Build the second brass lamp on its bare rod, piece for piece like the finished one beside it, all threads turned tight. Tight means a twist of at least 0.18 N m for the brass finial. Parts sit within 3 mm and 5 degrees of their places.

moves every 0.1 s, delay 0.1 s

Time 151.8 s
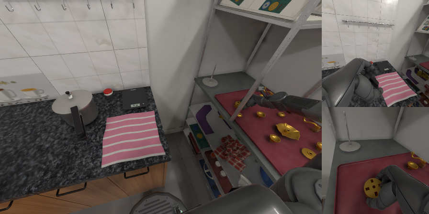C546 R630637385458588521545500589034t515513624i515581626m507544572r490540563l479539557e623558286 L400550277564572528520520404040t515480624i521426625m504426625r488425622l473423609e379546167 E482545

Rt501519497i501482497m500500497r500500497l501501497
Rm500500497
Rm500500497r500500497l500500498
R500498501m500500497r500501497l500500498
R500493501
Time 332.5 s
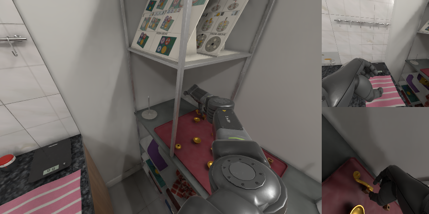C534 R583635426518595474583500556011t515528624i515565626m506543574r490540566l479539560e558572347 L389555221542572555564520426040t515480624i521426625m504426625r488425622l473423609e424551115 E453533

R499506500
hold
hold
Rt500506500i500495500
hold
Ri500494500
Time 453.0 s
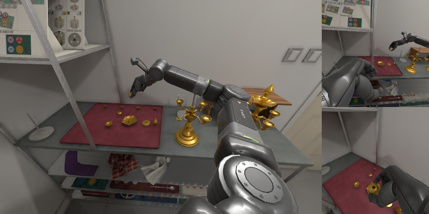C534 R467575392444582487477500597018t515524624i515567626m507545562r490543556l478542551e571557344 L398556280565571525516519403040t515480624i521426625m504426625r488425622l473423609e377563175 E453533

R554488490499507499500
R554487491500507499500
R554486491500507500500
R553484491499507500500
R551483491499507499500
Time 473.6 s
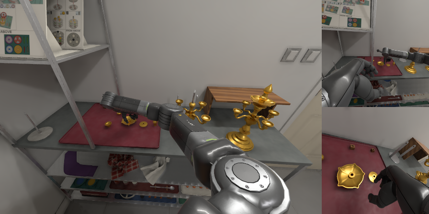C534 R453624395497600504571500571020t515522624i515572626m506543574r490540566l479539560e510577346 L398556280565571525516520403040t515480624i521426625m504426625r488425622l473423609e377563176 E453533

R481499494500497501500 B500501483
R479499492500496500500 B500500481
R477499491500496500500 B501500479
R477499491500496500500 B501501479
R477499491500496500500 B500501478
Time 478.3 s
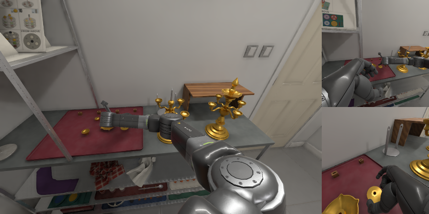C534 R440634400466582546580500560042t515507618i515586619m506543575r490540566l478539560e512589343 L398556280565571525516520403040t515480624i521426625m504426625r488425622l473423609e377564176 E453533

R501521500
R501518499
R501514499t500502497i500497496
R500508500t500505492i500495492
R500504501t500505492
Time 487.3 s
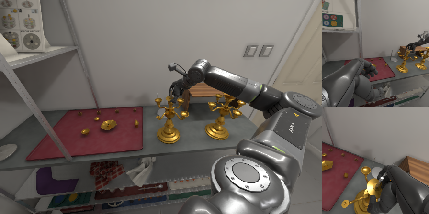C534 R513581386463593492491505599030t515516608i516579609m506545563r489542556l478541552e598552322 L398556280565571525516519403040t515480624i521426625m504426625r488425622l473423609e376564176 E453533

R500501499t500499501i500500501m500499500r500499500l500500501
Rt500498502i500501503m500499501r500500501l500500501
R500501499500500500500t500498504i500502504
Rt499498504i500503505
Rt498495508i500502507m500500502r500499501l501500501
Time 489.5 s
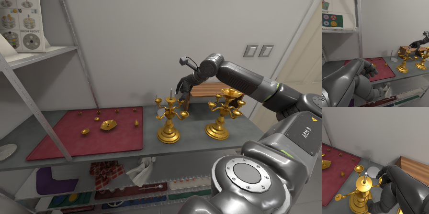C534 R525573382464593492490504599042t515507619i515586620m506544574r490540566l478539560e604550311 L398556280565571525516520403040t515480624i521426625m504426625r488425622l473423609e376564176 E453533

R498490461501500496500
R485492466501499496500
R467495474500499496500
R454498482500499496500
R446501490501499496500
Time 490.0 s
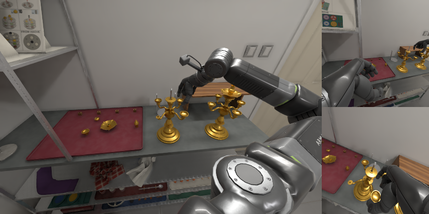C534 R518569366470595494490503599042t515507619i515586620m506544574r490540566l478539560e601550317 L398556280565571525516520403040t515480624i521426625m504426625r488425622l473423609e376564176 E453533

R444503497501499496500
R445504507501499496500
R448506516501500496500
R452507524501500496500
R455508529501499496500e448514526
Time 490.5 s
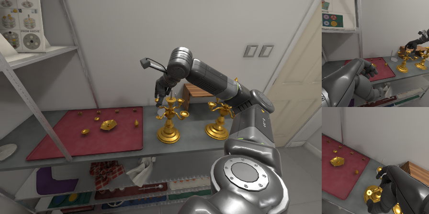C534 R491571368477597495489502599042t515507619i515586620m506544574r490540566l478539560e572562343 L398556280565571525516519403040t515480624i521426625m504426625r488425622l473423609e377564176 E453533

R457510532501499496500e453508519
R457511532502499497500
R457513530502500497500
R456516527502500496500
R456520524503499496500
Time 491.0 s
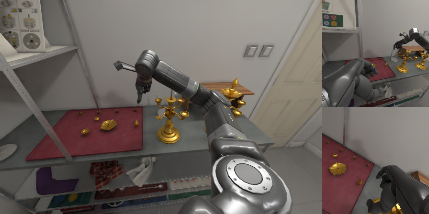C534 R468578385484599496488502599042t515507619i515586620m506544574r490540566l478539560e545566351 L398556280565571525516519403040t515480624i521426625m504426625r488425622l473423609e377564176 E453533

R457522521503499497500
R460523518502500498500
R464521516502500498500
R474515512502500498500
R484509508
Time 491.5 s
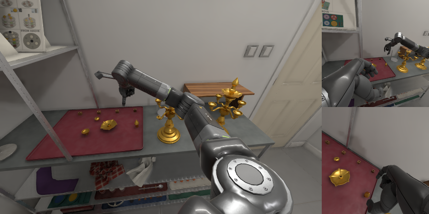C534 R447590395491600498487501599042t515507619i515586620m506544574r490540566l478539560e525569351 L398556280565571525516519403040t515480624i521426625m504426625r488425622l473423609e377564175 E453533

R494503504
hold
hold
hold
hold
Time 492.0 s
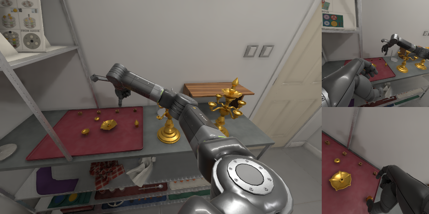C534 R444591397491600499487500599042t515507619i515586620m506544574r490540566l478539560e523569351 L398556280565571525516520403040t515480624i521426625m504426625r488425622l473423609e377564175 E453533

hold
hold
R502499500
hold
hold
R501499499
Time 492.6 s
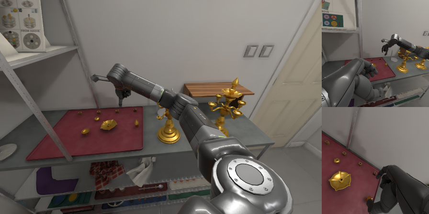C534 R444591397491600499487500599042t515507619i515586620m506544574r490540566l478539560e524569351 L398556280565571525516519403040t515480624i521426625m504426625r488425622l473423609e377564175 E453533

hold
B500500504
B500499518
B499499536
B499498551
B499498558
B498498558
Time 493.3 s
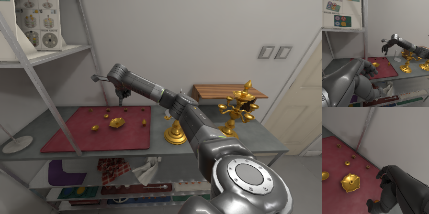C534 R444591397491600499487500599042t515507619i515586620m506544574r490540566l478539560e521569351 L398556280565571525516519403040t515480624i521426625m504426625r488425622l473423609e378564173 E453533

B498499549
B499499536
B500499518
hold
hold
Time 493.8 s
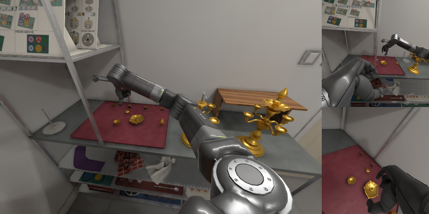C534 R444591398491600499488500599042t515507619i515586620m506544574r490540566l478539560e524569351 L398556280565571525516520403040t515480624i521426625m504426625r488425622l473423609e377564176 E453533

hold
hold
hold
hold
hold
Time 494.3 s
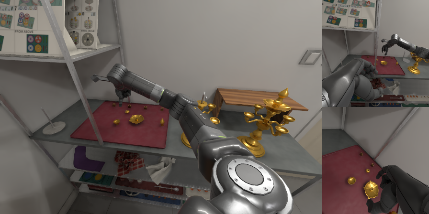C534 R444591397491600499488500599042t515507619i515586620m506544574r490540566l478539560e524569351 L398556280565571525516520403040t515480624i521426625m504426625r488425622l473423609e377564176 E453533

hold
Rt500499501i499502501
Rt501494503i499508504
Rt501487505i500513505
Rt500484504i501515503
Rt498488501i501507501
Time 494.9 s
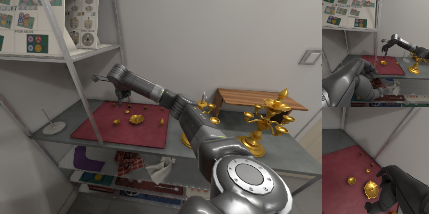C534 R444591397491600499488500599063t516494624i515600625m506544574r490540566l478539560e524569351 L398556280565571525516520403040t515480624i521426625m504426625r488425622l473423609e377564175 E453533

Rt500494499i501505499
Rt500497499
hold
Rt500499500i500501500
R501497500t500509502i499490502
R503494503500499500500t500515502i499484502
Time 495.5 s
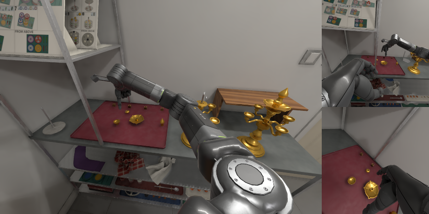C534 R444591397491600499487500599072t515488623i516606624m506544574r490540566l478539560e524569351 L398556280565571525516519403040t515480624i521426625m504426625r488425622l473423609e377564175 E453533

R505490508500498499500t500515501i500485501
R507486515501495499500t500510500i500489500
R504487518501493498500t500509500i500491500
R496497517501493498500t500504500i500496500
R485510513501493498500t500504500i500496500
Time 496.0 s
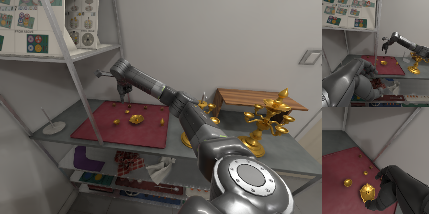C534 R446587404494600499480500598041t515508625i515584626m506544574r490540566l478539560e522565351 L398556280565571525516520403040t515480624i521426625m504426625r488425622l473423609e377564175 E453533

R475524509501492498500t500503500
R468533505501492497500
R465538503501493497500t500502500
R467538503501493498500i500496500
R475536502502494499500t500498500i500500499
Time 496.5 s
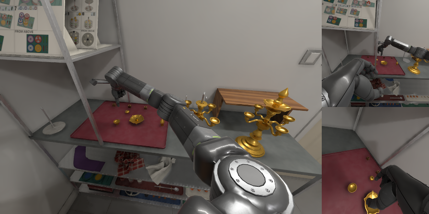C534 R431602409499600499467501594036t515511625i515581626m506544574r490540566l478539560e506569346 L398556280565571525516519403040t515480624i521426625m504426625r488425622l473423609e377564175 E453533

R484532501t500501500i500501500
R493524500501499500500
R498521500
R500526500
R500531500
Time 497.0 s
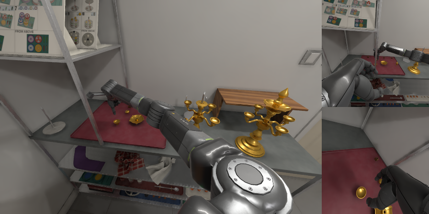C534 R425617410500600500462500593036t515512625i515581626m506544574r490540566l478539560e500574343 L398556280565571525516520403040t515480624i521426625m504426625r488425622l473423609e377563175 E453533

R500526499
R500516499
hold
hold
hold
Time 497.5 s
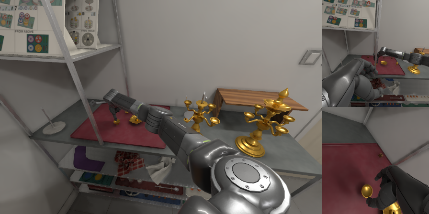C534 R425627409500600500462500593036t515512625i515581626m506544574r490540566l478539560e499578341 L398556280565571525516519403040t515480624i521426625m504426625r488425622l473423609e377564175 E453533

hold
R501504499
R502509499
R502517499
R502521499
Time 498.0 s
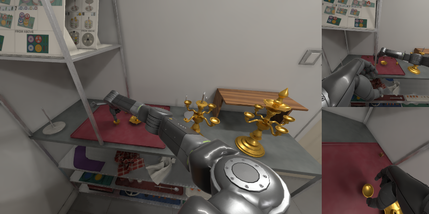C534 R425631410500600500463500593036t515512625i515581626m506544574r490540566l478539560e499579341 L398556280565571525516520403040t515480624i521426625m504426625r488425622l473423609e377564175 E453533

R501520499
R501515499
R501508499
hold
hold
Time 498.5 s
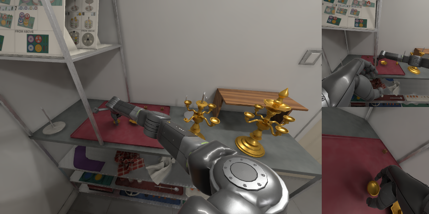C534 R425638409500600500462500593036t515512625i515581626m506544574r490540566l478539560e497582339 L398556280565571525516520403040t515480624i521426625m504426625r488425622l473423609e377564175 E453533

Rt500502500i500497500
Rt500505500i500495500
Ri500495500
Rt500504500i500495500
Rt500504500i500494500
Rt500504500i500494500
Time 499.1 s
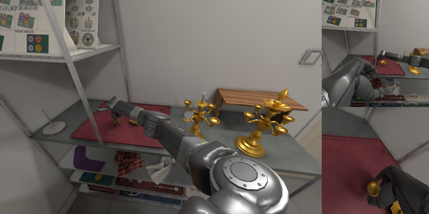C534 R425638409500600500462500593027t515517625i515575626m506544574r490540566l478539560e497582339 L398556280565571525516520403040t515480624i521426625m504426625r488425622l473423609e377564175 E453533

Rt500505500i500499500
Rt500504499i501495499
Rt500508498i501490498m500500498r500500498l501500498
Rt500511497i501486497m500500497r500500497
Rm500500497l501501497
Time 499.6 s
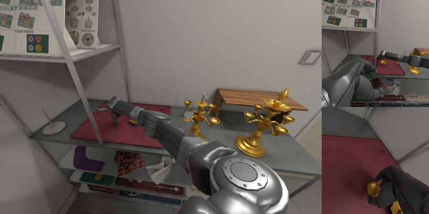C534 R425638409500600500462500593024t515519624i515573625m506544572r490540564l479539558e497582339 L398556280565571525516520403040t515480624i521426625m504426625r488425622l473423609e377564175 E453533

Rt501512498m500500497r500500497
Rt501510499i502490498m500500497r500500497l501500498
Rt500507499i501493499m500500497l500500498
Rt500506499i501495499m500500497r500500497l500500498
Rm500500497r500501498
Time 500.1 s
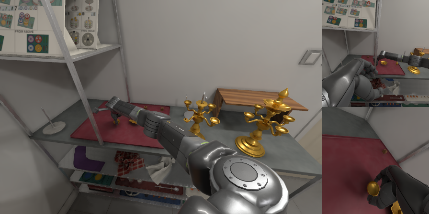C534 R425638409500600500462500593025t515518624i515573625m506544568r490540561l479540555e497582339 L398556280565571525516520403040t515480624i521426625m504426625r488425622l473423609e377564175 E453533

R501493499m500500499l500501499
R501487499e503492504
R501479500i501493499r500501500
R502473500t500507499i501492499r500501499
R501462499t500508499i501491499m500500499l500500499
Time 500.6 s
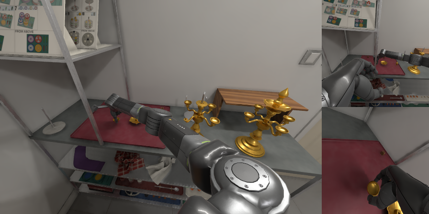C534 R425631409500600500462500593025t515519624i515573625m506544566r490541559l478541554e499578341 L398556280565571525516519403040t515480624i521426625m504426625r488425622l473423609e377564175 E453533

R502456499500501500500t500510499i501490498m500501498r500501498l500501498
R502457499t500511499i501489498m500501497r500501498
R502466499t501512498i501488497
R503474499i501488498r499501498l500500499
R506476499m500500499
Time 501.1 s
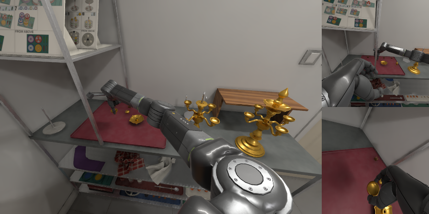C534 R425612409500600500463500593025t516519624i515572625m506545563r490543557l478542552e501571344 L398556280565571525516520403040t515480624i521426625m504426625r488425622l473423609e377564175 E453533

R515473498500501500500
R525466496
R533461495500501500500
R537460495499501500500e533487512
R539462494
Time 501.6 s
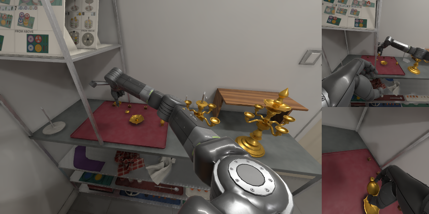C534 R438595407500600501465499594024t516519624i515573625m507545563r489543556l478542551e515567349 L398556280565571525516520403040t515480624i521426625m504426625r488425622l473423609e377563175 E453533

R542465493499501499500
R545471491
R547477489500501500500
R550484487500501500500
R552489486499501500500
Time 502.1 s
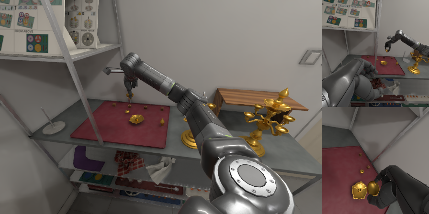C534 R461581402500600501467499594024t516519624i515573626m507545563r489543556l478542551e537564352 L398556280565571525516519403040t515480624i521426625m504426625r488425622l473423609e377563175 E453533

R553493486499501500500e550497495
R553495486499501499500
R552496485499501499500
R551497485
R552496485499501500500
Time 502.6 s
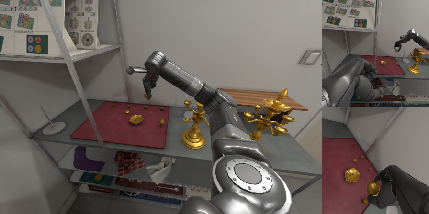C534 R489579395500600501468500595024t516519624i515573626m507545563r489543556l478542551e564563346 L398556280565571525516519403040t515480624i521426625m504426625r488425622l473423609e377564175 E453533

R551495484t499512498
R547496480500501500500
R542497478
R530499480499501499500
R521499484
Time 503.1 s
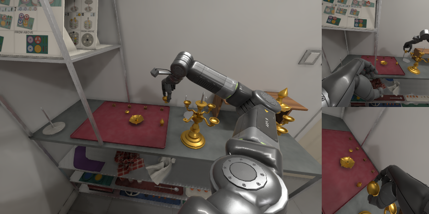C534 R511578386500600501470500595024t515519624i515573626m507545563r489543556l478542551e587556333 L398556280565571525516520403040t515480624i521426625m504426625r488425622l473423609e376564176 E453533

R516500484
R519501481t500508499i501491498
R527504474500501500500t500504500i501494499m500500501r500500501l501500501e529487467
R534506469m500499502r500499502e534486456
R534507469500501500500t501506499m500499503l501499502e531487454
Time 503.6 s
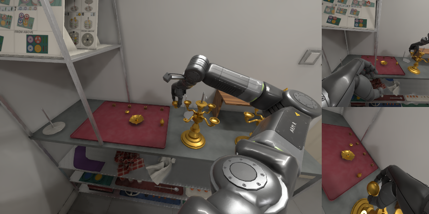C534 R524580374501600501471500596025t515518625i515573625m507545564r490543557l478542552e601550317 L398556280565571525516519403040t515480624i521426625m504426625r488425622l473423609e377564176 E453533

R528509473t501509499i501493499
R517512483t501507499i501494499
R508514492t500506499i500494499
R502509498r500500501
hold
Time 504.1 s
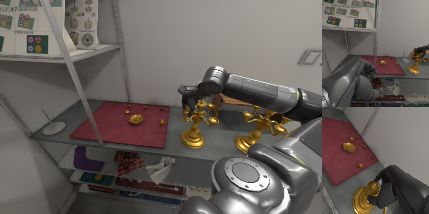C534 R533586366501600500472500596025t515518624i515573625m506544566r490542558l478541553e608546304 L398556280565571525516520403040t515480624i521426625m504426625r488425622l473423609e376564176 E453533

Rm500500501
hold
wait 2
R498499500
R497499500
R498499500500501500500
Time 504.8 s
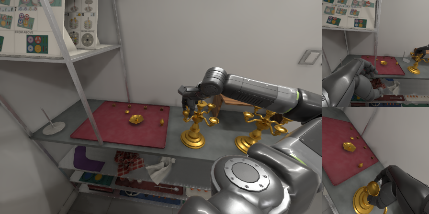C534 R532586366501600500472500596025t515518624i515573625m506544567r490542559l478541553e608546304 L398556280565571525516520403040t515480624i521426625m504426625r488425622l473423609e376564176 E453533

hold
R499499499500500500500
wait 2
R498499500
R497500499501500499500
R496501499502500497500
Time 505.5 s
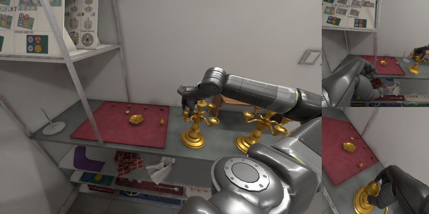C534 R532586366501600500472500596025t515518624i515573625m506544567r490542559l478541553e607546305 L398556280565571525516520403040t515480624i521426625m504426625r488425622l473423609e376564176 E453533

R496503499
R497505499
R498506499500500499500
R499505500
R499504500
